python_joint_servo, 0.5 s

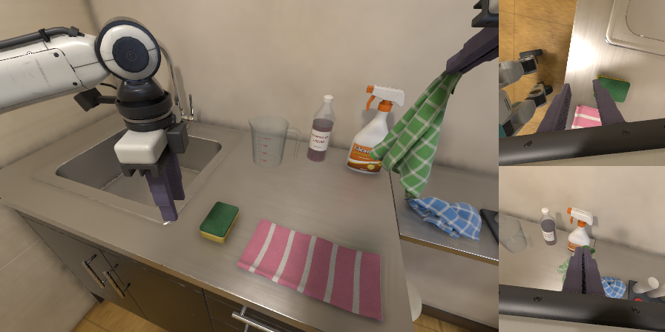R joints 126 61 -86 110 75 -92 -123, 540 -329 1290, 74 -16 -65, -21 -98 1, 2. L joints 102 34 -86 99 101 -99 -26, 452 140 1068, 0 0 -100, 100 -2 0, 40. Torso joints 396. Base. Head 0 37. Camera 157 0 1379, 80 0 -60, 0 -100 0
right.servo_j([2.192, 1.057, -1.510, 1.918, 1.308, -1.601, -2.140])
right.gripper.move(0.002)
left.servo_j([1.773, 0.601, -1.498, 1.724, 1.763, -1.730, -0.450])
left.gripper.move(0.040)
torso.move(0.396)
base.move(0.000, 0.000, 0.000)
head.move(0.001, 0.648)

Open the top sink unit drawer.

right.servo_j([2.136, 0.925, -1.506, 1.816, 1.286, -1.522, -2.159])
right.gripper.move(0.004)
left.servo_j([1.772, 0.590, -1.497, 1.715, 1.762, -1.730, -0.456])
base.move(-0.012, 0.000, -0.086)
